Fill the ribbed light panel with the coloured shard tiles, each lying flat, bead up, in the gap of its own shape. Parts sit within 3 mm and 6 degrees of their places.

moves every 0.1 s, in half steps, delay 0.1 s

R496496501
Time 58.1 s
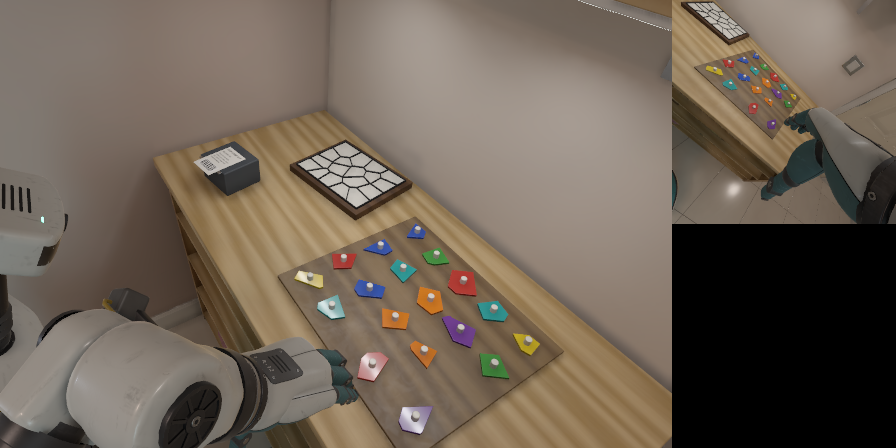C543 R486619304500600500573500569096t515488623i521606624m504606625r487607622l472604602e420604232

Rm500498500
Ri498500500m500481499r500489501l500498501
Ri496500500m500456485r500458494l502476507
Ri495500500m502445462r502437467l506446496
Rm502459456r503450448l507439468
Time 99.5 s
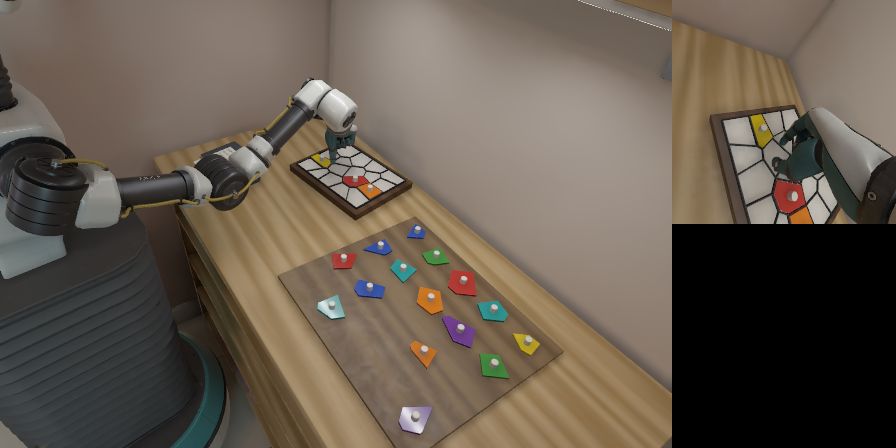C543 R502677504500600500523500597011t515528625i515565626m506544574r490541566l479539559e437653437

R571496393499566498500
R567496391499566498500
R562498388499564498500
R559498385497564500500
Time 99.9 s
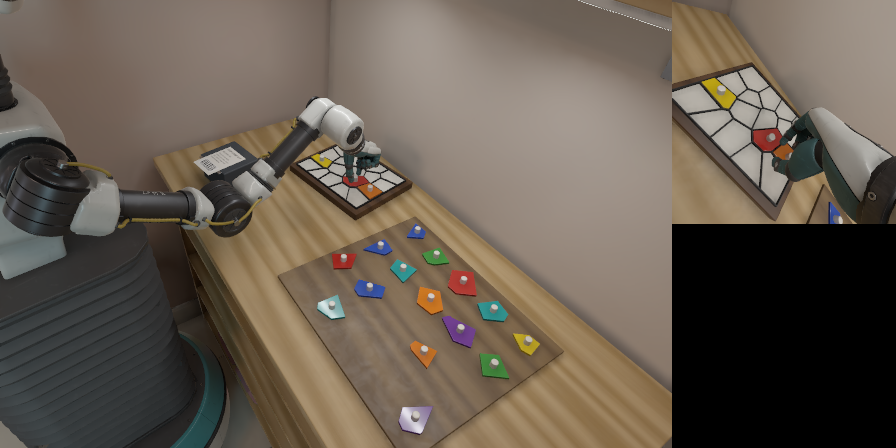C543 R514677485500600500558500581011t515528625i515565626m506544574r490541566l479539559e439660430

R557496384497562500500
R554494384500562500500
R550496379500564500500
R546496377499562498500
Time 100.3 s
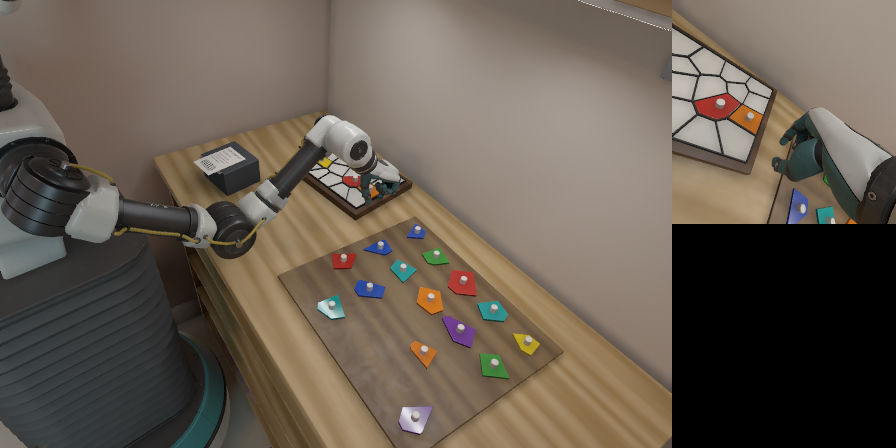C543 R527677459500600500589500545011t515528625i515565626m506544574r490541566l479539559e444666417

R542496378499562498500
R538496376497562500500
R533496377500562500500
R529496372500562500500
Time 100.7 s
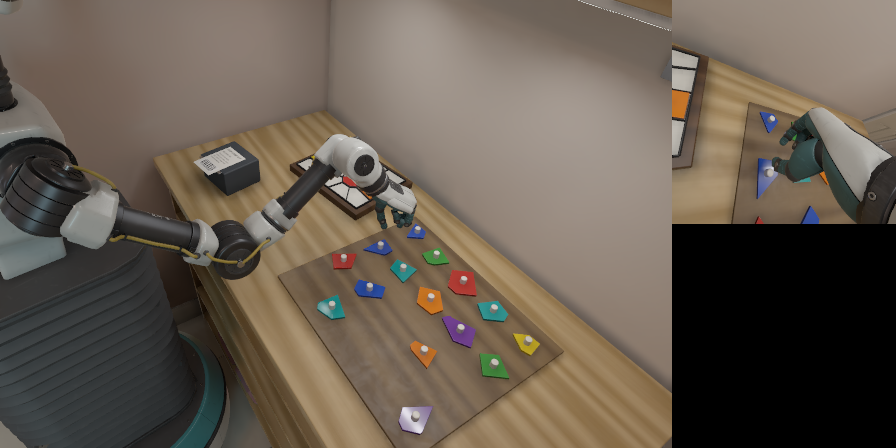C543 R534677439500600500599500511011t515528625i515565626m506544574r490541566l479539559e447668408

R525496371499562498500
R521494371497562500500
R517496372498562501500
R514496372498562501500
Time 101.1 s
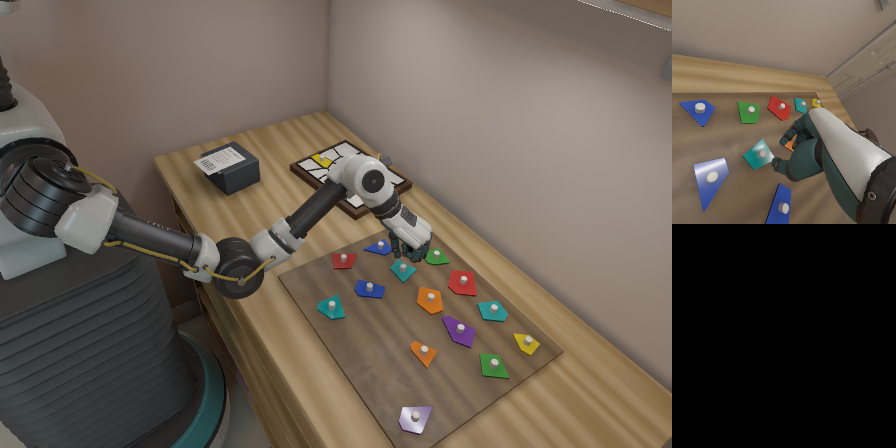C543 R540677414500600500595500469011t515528625i515565626m506544574r490541566l479539559e450668396

R510496370500564500500
R504494369499564498500
R500496370499566498500
R497496370497566500500
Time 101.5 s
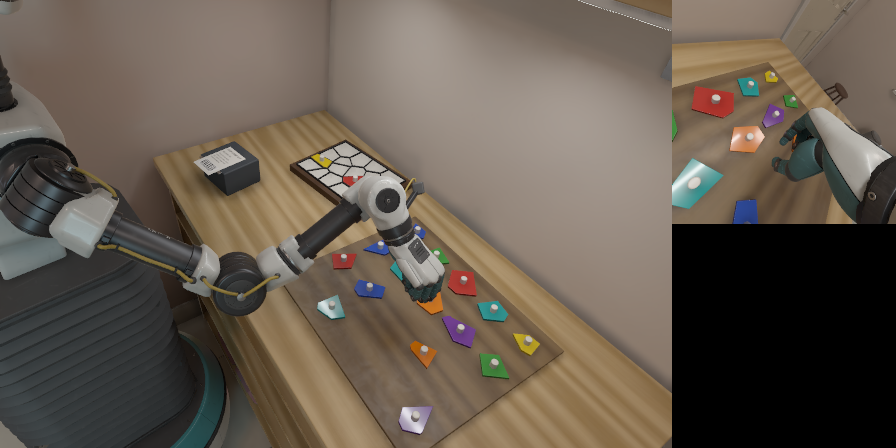C543 R542677385500600500570500428011t515528625i515565626m506544574r490541566l479539559e455664381

R493496371498566501500
R490494371500566500500
R485494374500568500500
R482494377500568500500
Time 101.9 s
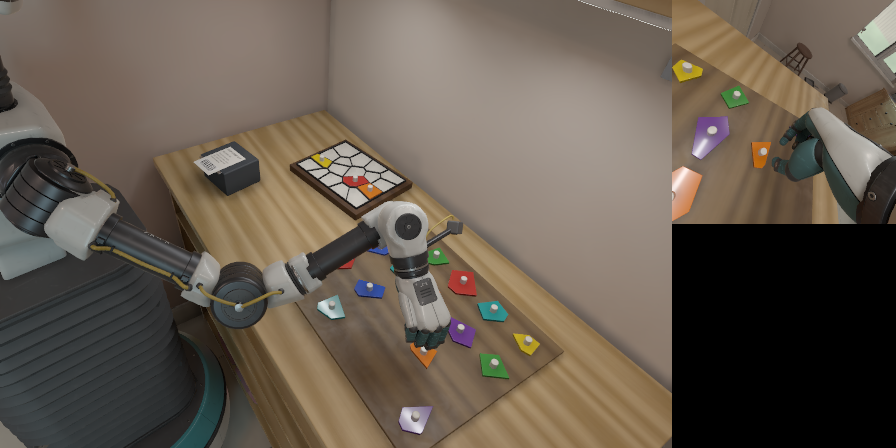C543 R541677360500600501532500405011t515528625i515565626m506544574r490541566l479539559e458658372

R480500384498566501500
R479508392497562500500
R480520416497552500500
R484528441499536498500
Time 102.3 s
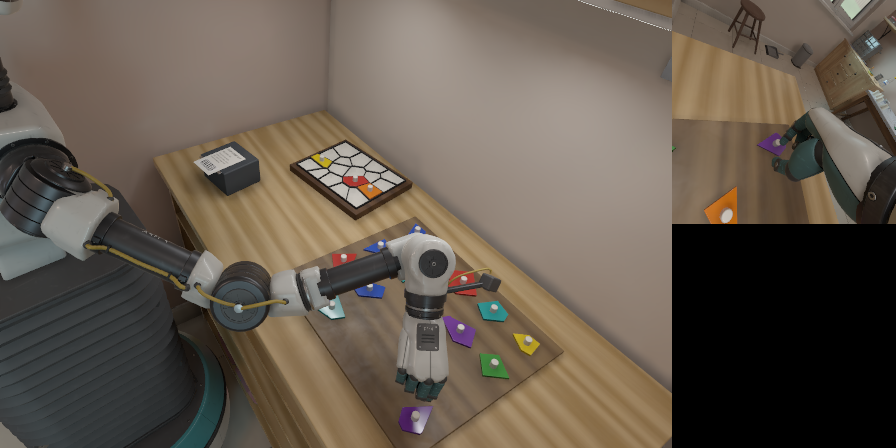C543 R538679339500600500490500400011t515528625i515565626m506544574r490541566l479539559e461650367

R488528469500520500500
R493516488
hold
R497498502
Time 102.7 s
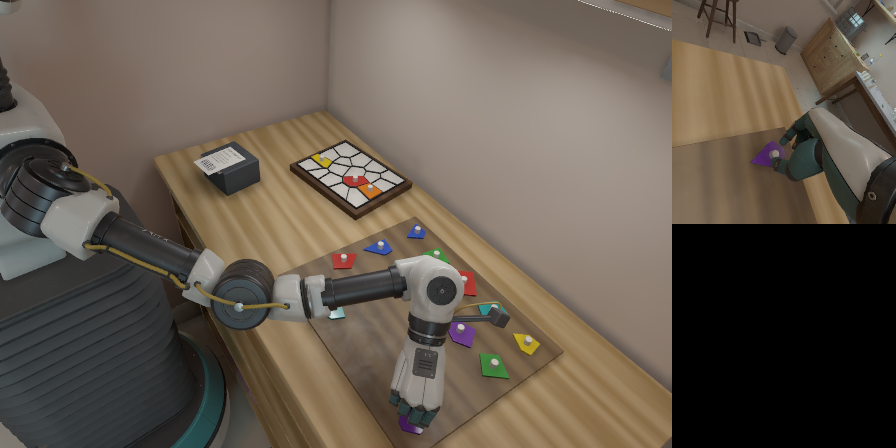C543 R537683335500600500482500402011t515528625i515565626m506544574r490541566l479539559e461649367

hold
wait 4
R494494502
hold
hold
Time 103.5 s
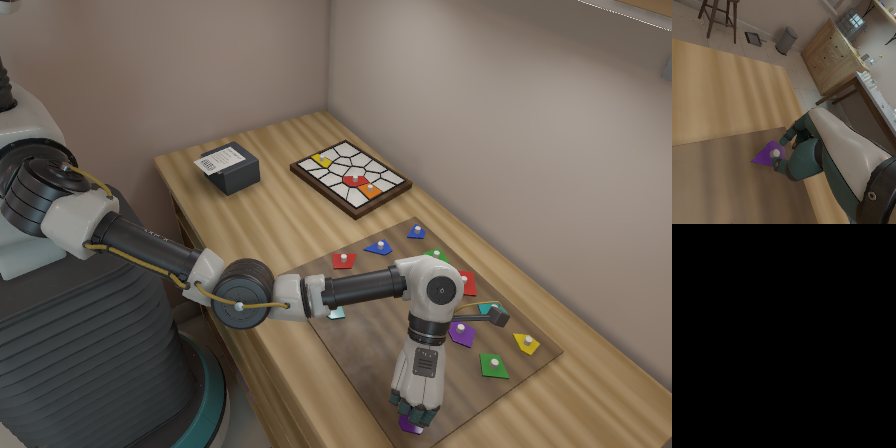C543 R537683335500600500482500402011t515528625i515565626m506544574r490541566l479539559e461650367

hold
R493510501
R492522499t500506500i501493500
R493524501
R494514499t500506500i501492500
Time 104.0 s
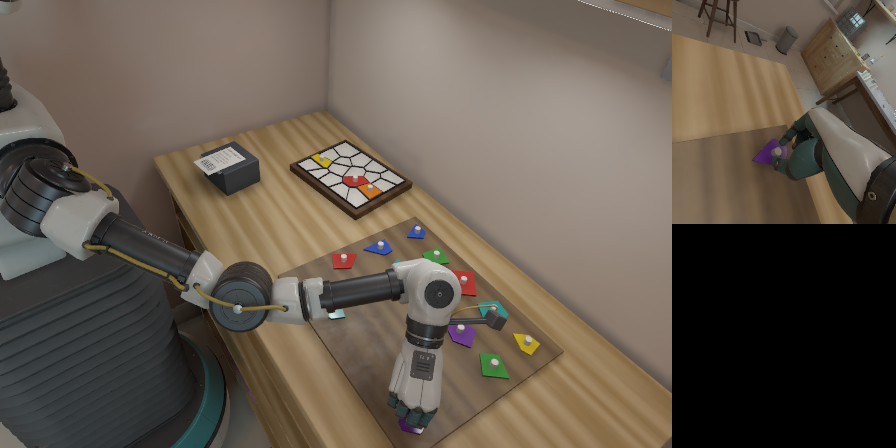C543 R536687335500600500482500402005t515532625i516560626m506544574r490541566l479539559e460651367

R496504501t500505500i501492500
Rt500503499i500495498
Rt501505498i501494497m500500498r500500498l500500499
Rm500500497r500500497l500500497
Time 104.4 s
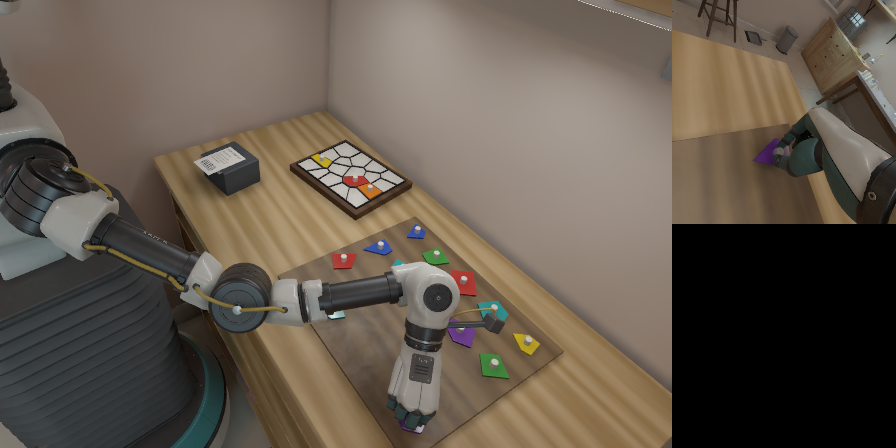C543 R536688335500600500482500402003t515533625i516558626m506544574r490541565l479539559e460652367

Rm500500497
Rm500500497r499500497
hold
R496488501t500504499m500500498r500501498l500501499
R496476501
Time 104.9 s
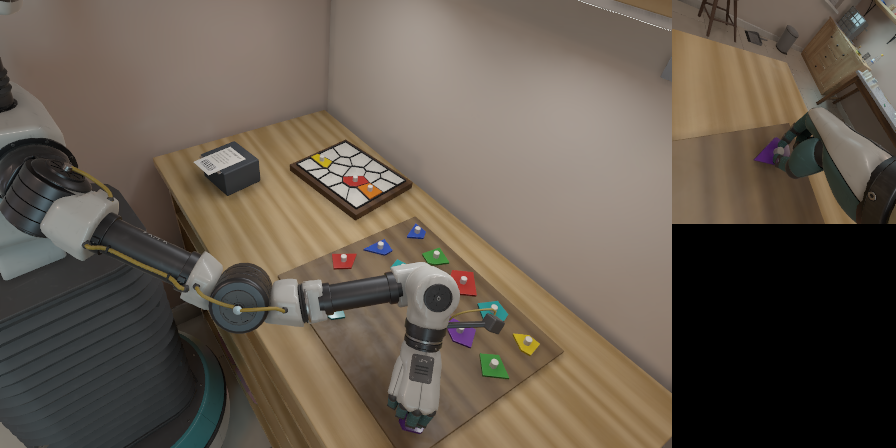C543 R536688335500600500482500402003t515533624i516558626m506544570r490541561l478539556e460652367

R499454506500496500500
R507430512500490500500
R523422533500474500500
R544430559500454500500
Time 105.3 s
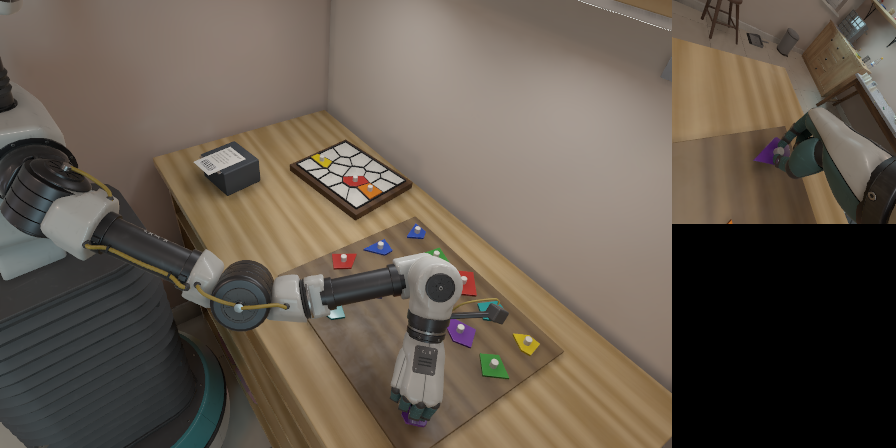C543 R537681336500600500485500401003t515533624i516558626m506544569r490541561l478540555e461649367

R558454587500440500500
R562476601500434500500
R559492611500430497500
R556496616500428497500
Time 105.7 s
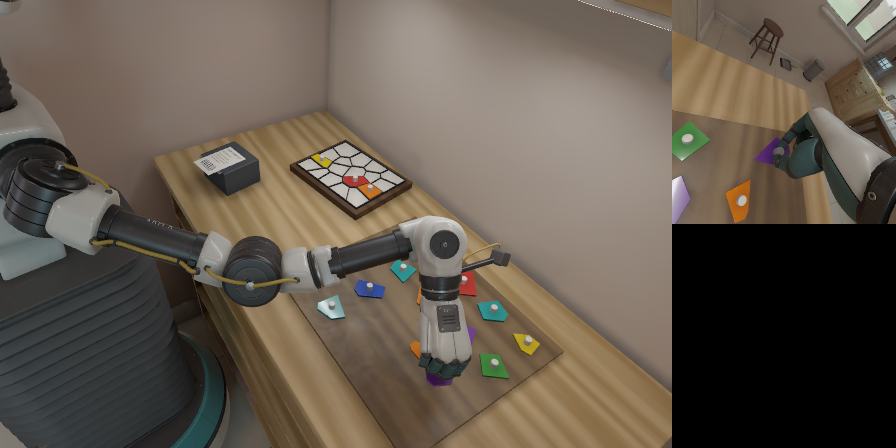C543 R549671353499600500526500403003t515533624i516558626m506544569r490541561l478540555e465645380

R548496620502430499500
R542496625502432499500
R533496629502432499500
R525498633502434499500
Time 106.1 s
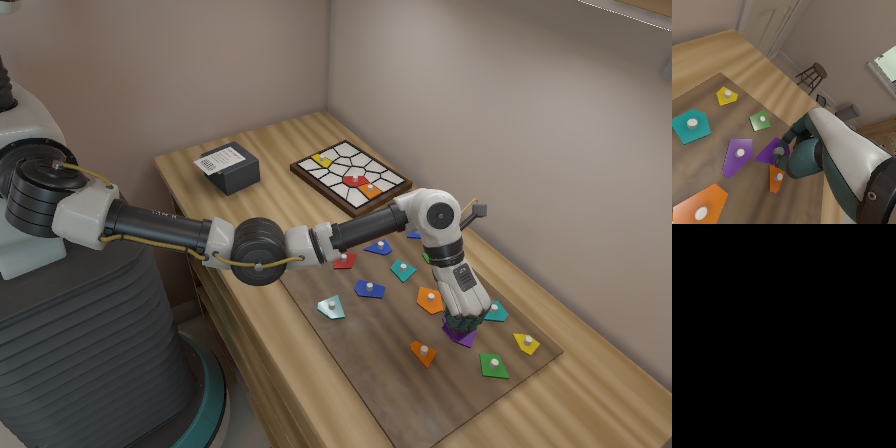C543 R559671377499600500567500425003t515533624i516558626m506544569r490541561l478540555e465645390

R517496634502434499500
R508496633502436499500
R501496634500436497500
R493496633500438497500
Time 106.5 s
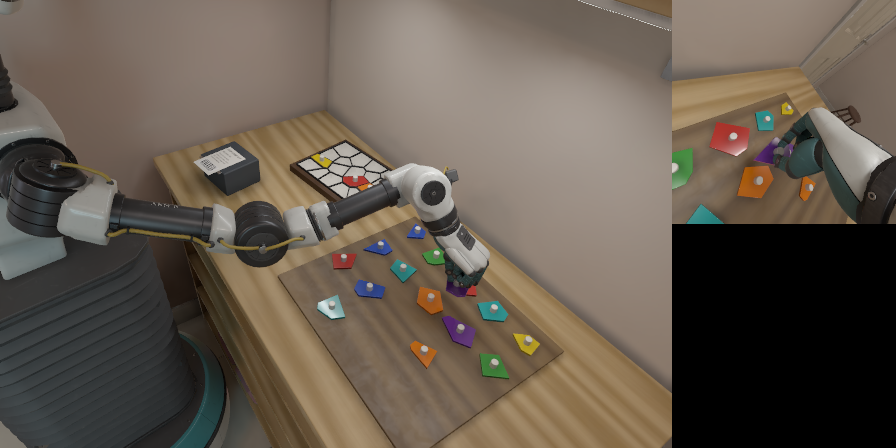C543 R563671400499600500590501456003t515533624i516558626m506544569r490541561l478540555e464644398

R484496632500436500500
R476496631501436502500
R469496629502438499500
R462496629502438499500
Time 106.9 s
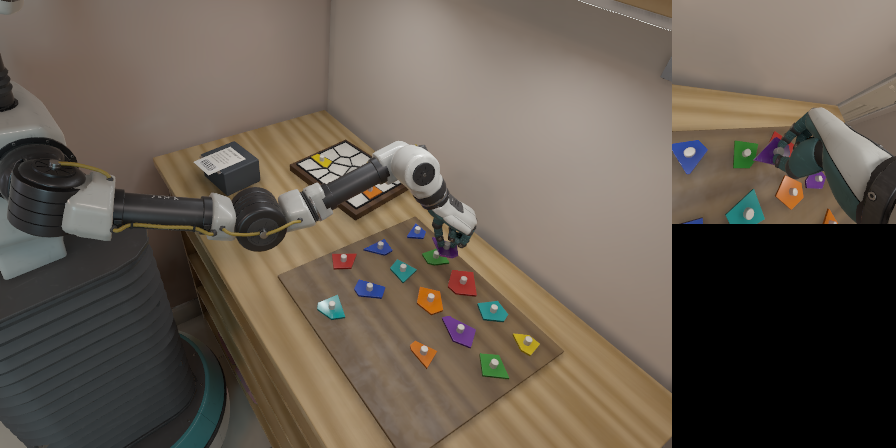C543 R561671425499600499600501497003t515533624i516558626m506544569r490541561l478540555e461644407

R455496627502438499500
R446494626500436500500
R439496619500438500500
R433496616501438502500
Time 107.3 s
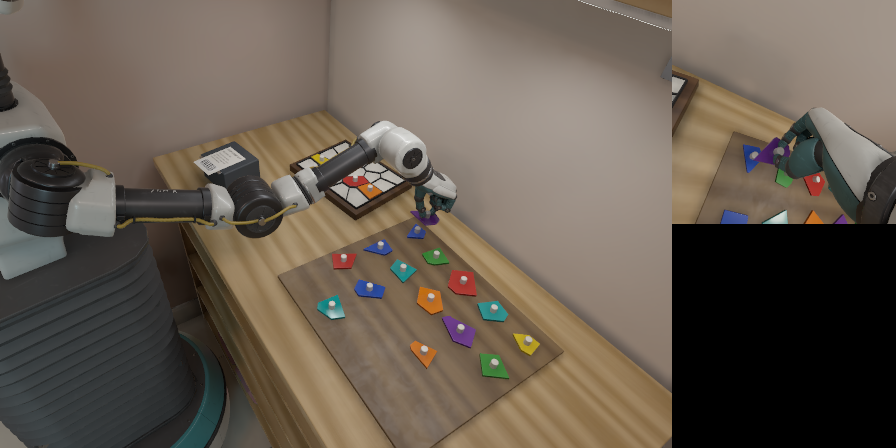C543 R552671453500600499590500544003t515533624i516558626m506544569r490541561l478540555e457644418

R425496612501436502500
R419496610501436502500
R414496601502436499500
R414496591502440499500
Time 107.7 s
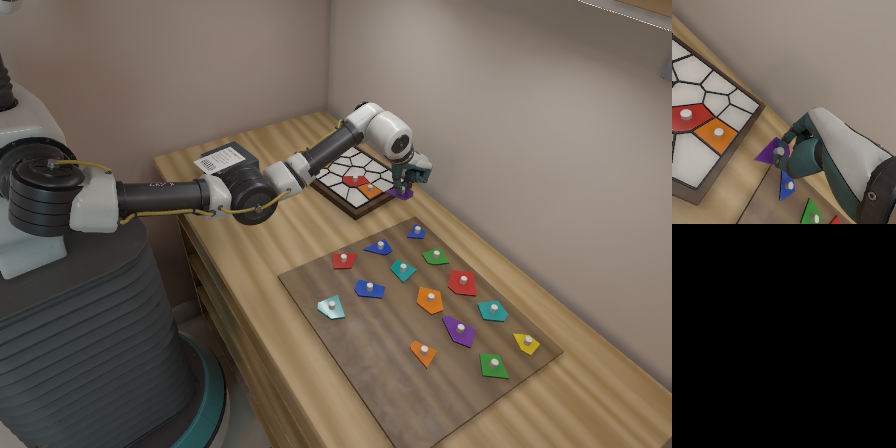C543 R540672473500600499568501573003t515533624i516558626m506544569r490541561l478540555e454643423

R424496572500448500500
R439496555501460502500
R459496532501474502500
R478498515t501505499i500496499m500500499
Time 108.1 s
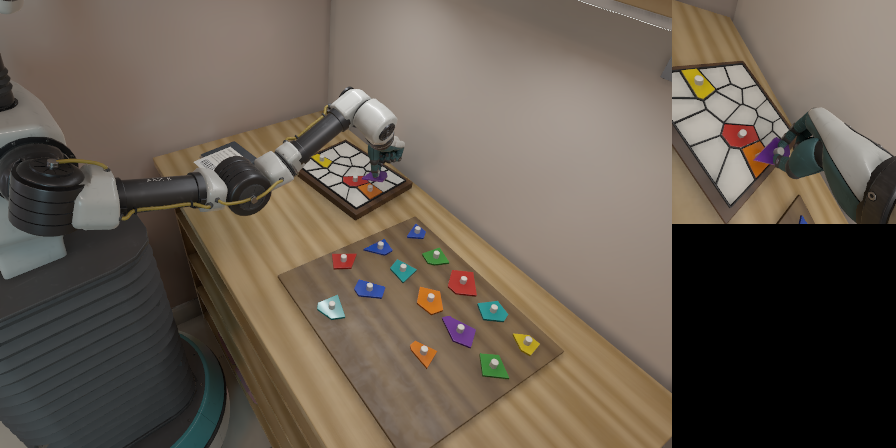C543 R525671489500600500536500593003t515533624i516558626m506544569r490541561l478540555e450643430

hold
hold
hold
hold
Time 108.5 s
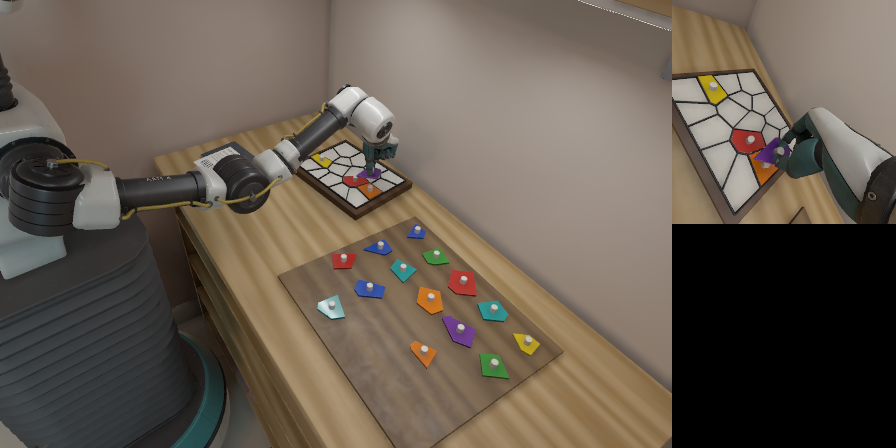C543 R523672490500600500533500594003t515534624i516558626m507544568r490541561l478540555e450643430

hold
R498496497
hold
hold
R497496500
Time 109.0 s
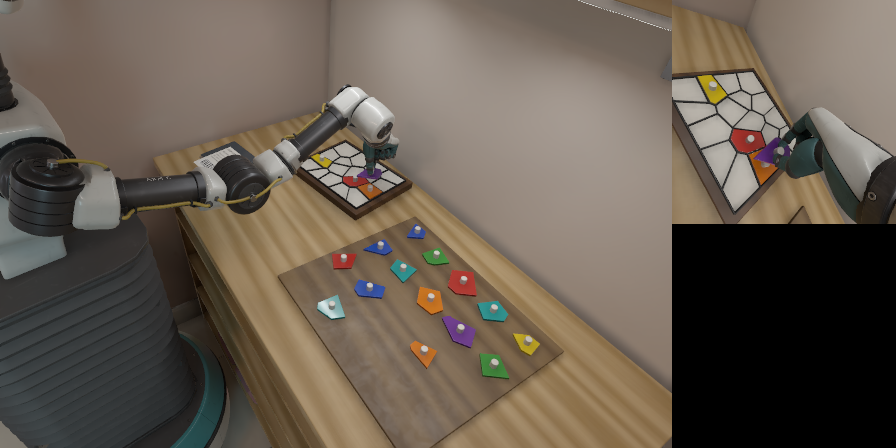C543 R524672489500600500534500594003t515534624i516558626m507544568r490541561l478540555e450643430

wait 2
B499497505
B498488519
B496476537
B494466551
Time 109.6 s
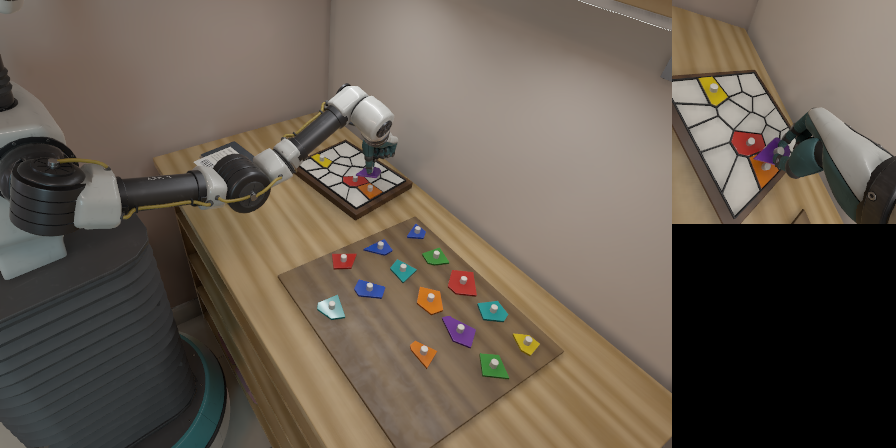C543 R522671492500600500532500595003t515534624i516558626m507544568r490541561l478540555e451643430

B494463556
B495466553
B496474540
B497487521
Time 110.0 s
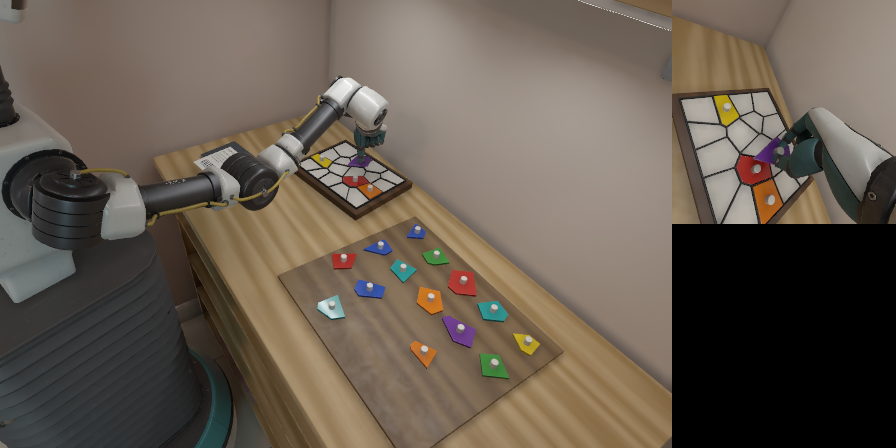C543 R516672505500600500515500599003t515534624i516558626m507544568r490541561l478540555e455642434

hold
hold
hold
hold
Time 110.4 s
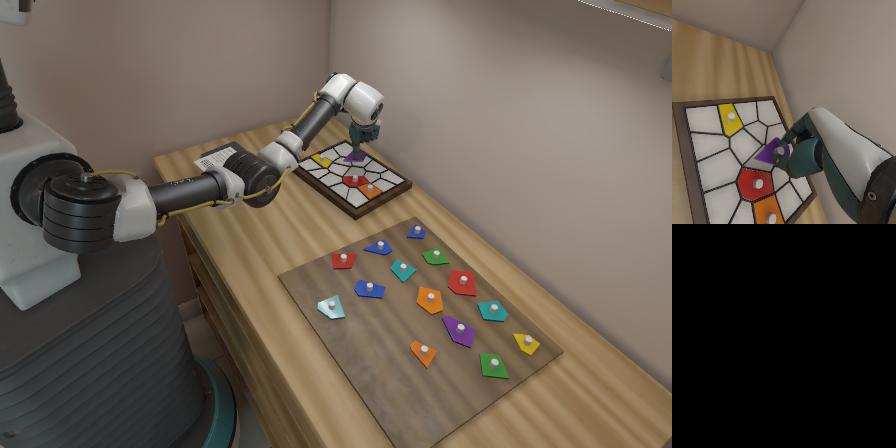C543 R513671509500600500513500599003t515534624i516558626m507544568r490541561l478540555e454643434

hold
hold
hold
hold
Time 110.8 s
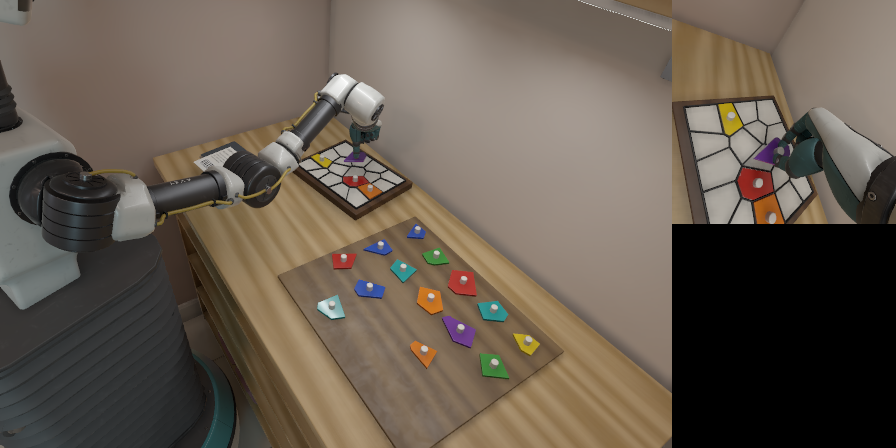C543 R514672508500600500513500599003t515534624i516558626m507544568r490541561l478540555e455643434

Rt499505499i501495499
hold
hold
R498504497
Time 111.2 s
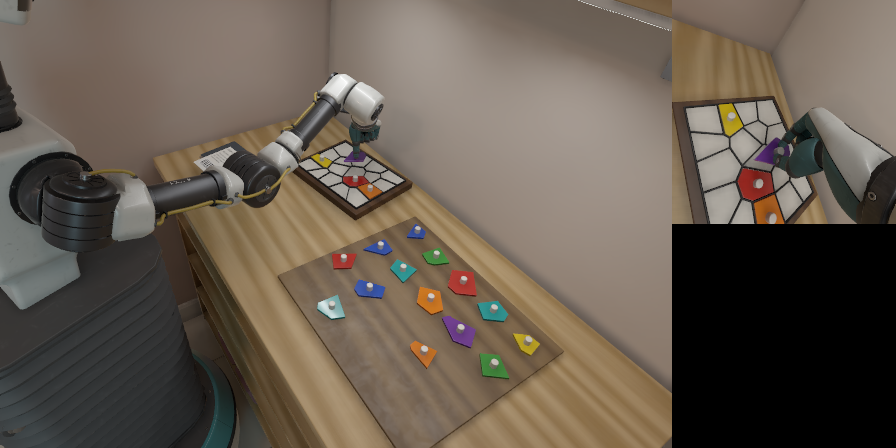C543 R514672508500600500513500599003t514534625i516558626m507544568r490541561l478540555e455643434

R499514496
R499524496
R498526497
R496520498
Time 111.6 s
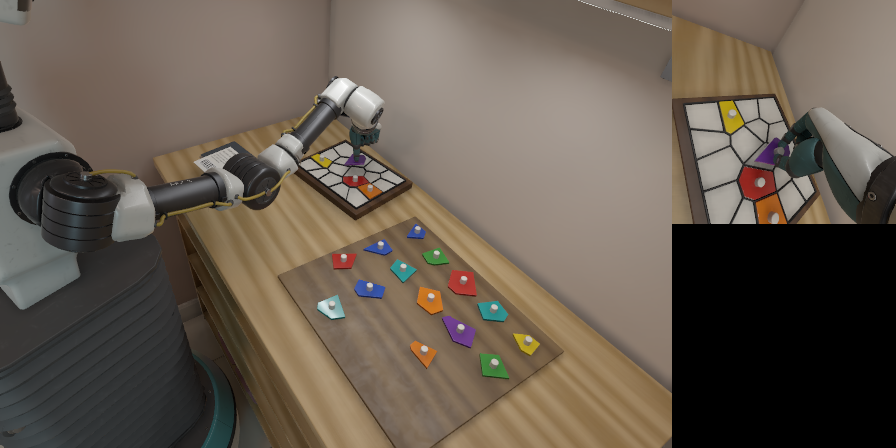C543 R514674508500600500513500599003t514534625i516558626m507544568r490541561l478540555e454644434

R497510500
R497502500
Rt502504498
hold
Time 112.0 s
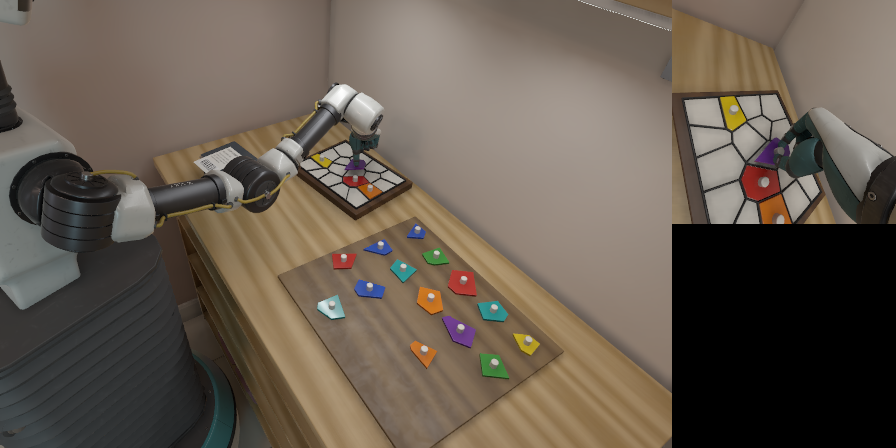C543 R514678508500600500513500599003t514534625i516558626m507544568r490541561l478540555e454645433

hold
hold
R496508498500504500500
R496520498500508500500
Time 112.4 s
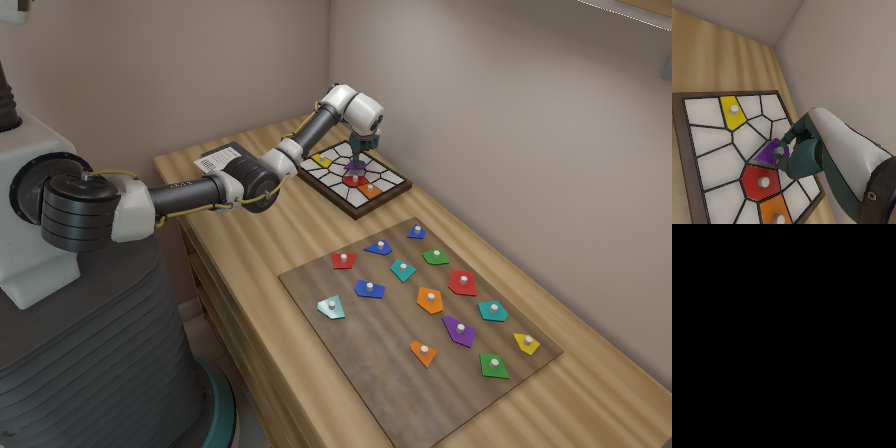C543 R514678508500600500513500599003t516534624i516558626m507544568r490541561l478540555e454645433

R496522498
R497514500
R497510500
R497508500t500503500i501496499
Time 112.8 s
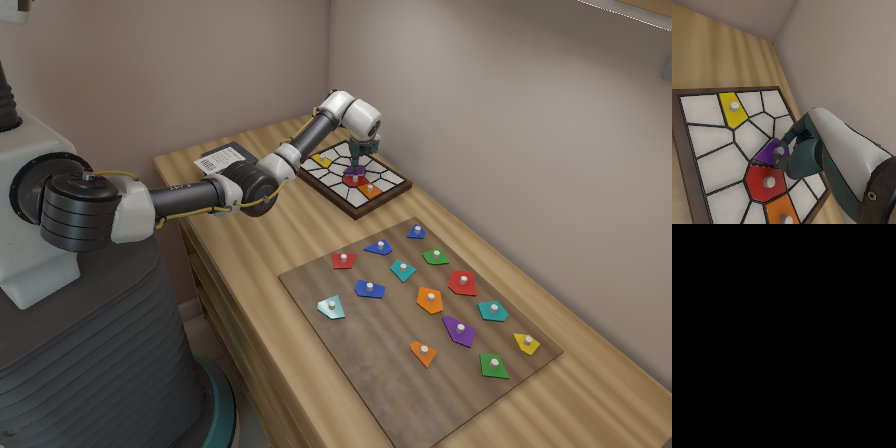C543 R514682507500600500517500599003t516534624i516558626m507544568r490541561l478540555e453648433

R497504500t500501500i500499500
Rt500499500i500501500
R496498498t500497500i499503500
hold
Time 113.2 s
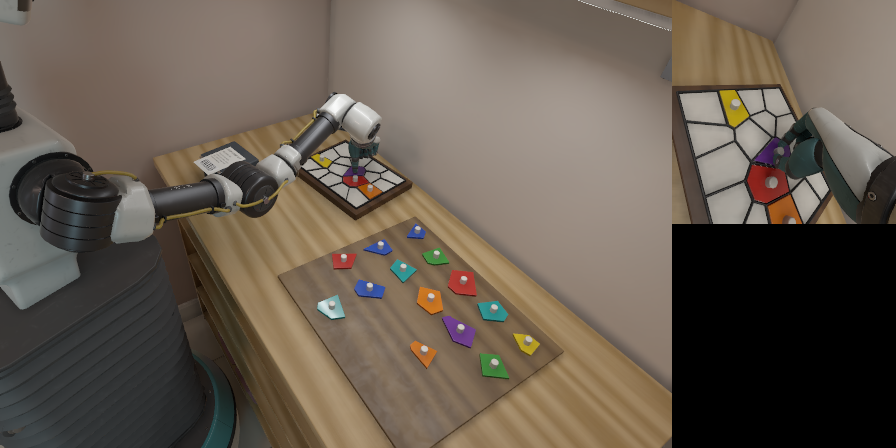C543 R514684508500600500516500599004t515533624i516559626m507544568r490541561l478540555e453648433

hold
Rt500501500i500503500m500500502r500500502l500500501
Ri500502499m500499504l500500502
R497488500t500498500i500504499
